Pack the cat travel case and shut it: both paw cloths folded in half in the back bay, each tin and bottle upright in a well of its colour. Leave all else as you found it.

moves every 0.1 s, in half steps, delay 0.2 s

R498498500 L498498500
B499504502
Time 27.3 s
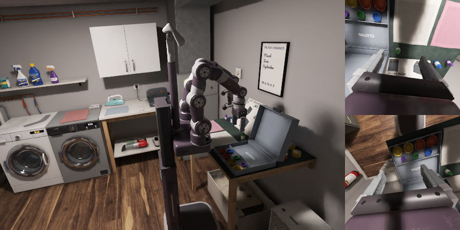C522 R593645533500600500485500599094e536550520 L608648623500600500485500599094e548555616

B497516508
B493531516
B490544523
B488552527
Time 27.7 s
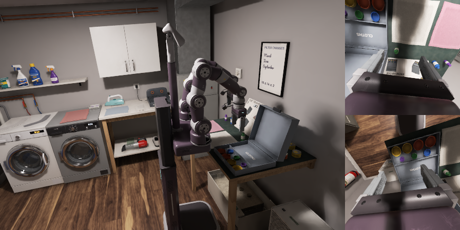C522 R593645536500600501483499599094e535550523 L606648627499600501483499599094e547555619

B487556529
B487555529
B489550526
B491540521
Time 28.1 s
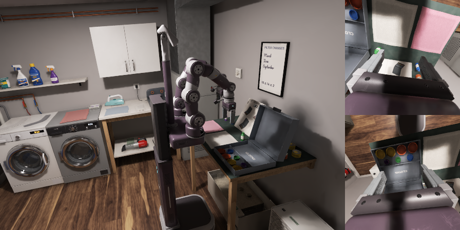C522 R585644567500600500475500597094e530550545 L591648658500600499475500597094e534555641

B494526513
B498511506
hold
hold
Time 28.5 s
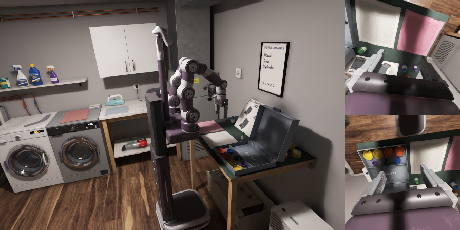C522 R578644586501600499470501595094e524550563 L579648677500600499470501595094e522555659

hold
hold
hold
R495498503
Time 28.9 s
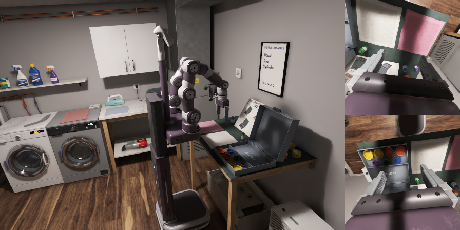C522 R580645583500600500470500595094e524550563 L581648675499600500470500595094e522555660

hold
hold
R503516507500486500460 L500514490500516500460
R505532517500470500460 L499530486500532500460
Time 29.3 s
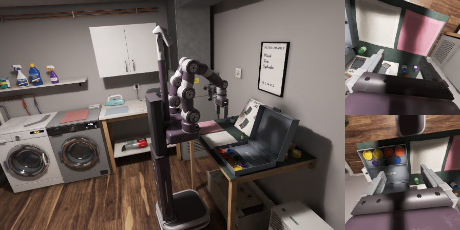C522 R579645585500600500470500595094e524550563 L580648676500600500470500595094e522555660

R507540519500464500460 L499536486500538500460
R507540519500464500476 L501536486500538500479
R507538519500464500500 L501536484500540500500
R507538519502466500500 L499534484500540498500
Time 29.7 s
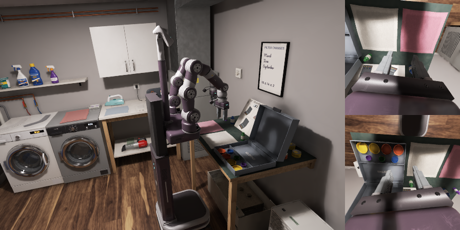C522 R580650587500600500454500589054e530551566 L580653673499600500488500599052e524557659

R507538519502466498500 L499534484500538498500
R505538519500466498500 L499536484500538500500
R505538519500464500500 L499536484500538500500
R507538519502464500500e538512525 L499534484500538500500
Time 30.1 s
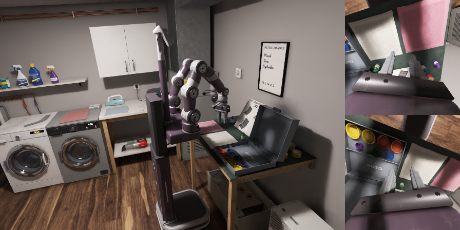C522 R582660592500600500430500571040e538553570 L581662670500600500521500598040e528559659

R507538519502466498500e538514525 L499534484500538500500
R507538519500466498500e536518527 L499534484500538498500
R505538519500464500500e534522526 L499536484500538498500
R505538519500464500500e532522526 L499534484500538500500
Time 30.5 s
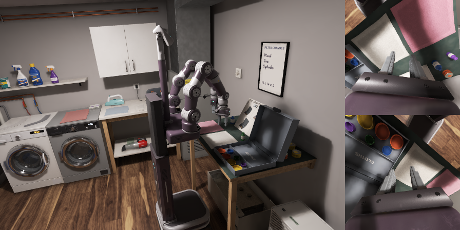C522 R584669597500600500414500550040e546556576 L581670666499600500548500588040e533561658

R507538519502466498500e532524526 L499534484498538500500
R507538519502466498500e532526526 L499536484498538500500
R507538518500466500500e530524524 L499536484500538500500
R507538519500464500500e530526526 L499534484500538498500
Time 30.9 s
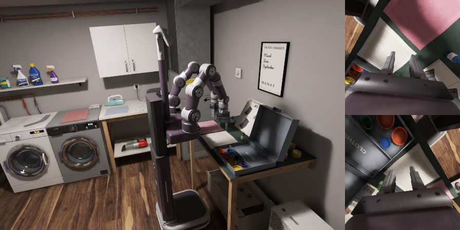C522 R586678601500600500403500526040e553561582 L581679663499600500571501570040e538565657

R507538519502464500500e530528528 L499534484500538498500
R507538519502466498500 L499534484500538500500
R505538517500466498500 L499536484500538500500
R505540517500466500500 L501538486500536498500
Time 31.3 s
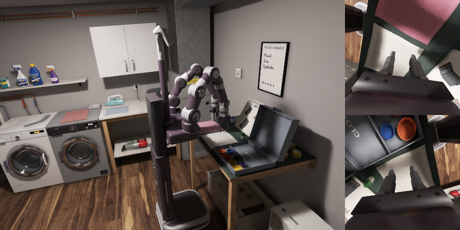C522 R588687605499600500400499499040e560567587 L581687659500600500588500547040e542569656

R505546517500476500500 L499544486500528498500
R507554518500488498500 L499550484500518500500
R507556518 L499558482500508500500
R505552515 L501556484
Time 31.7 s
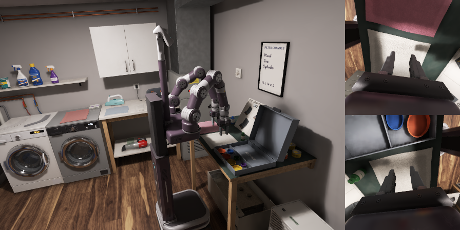C522 R590697609500600499402499479040e566574593 L581696656500600500597500525040e548575654

R503534509502500500500 L500538490
R499514504 L499516496
L496502497
hold
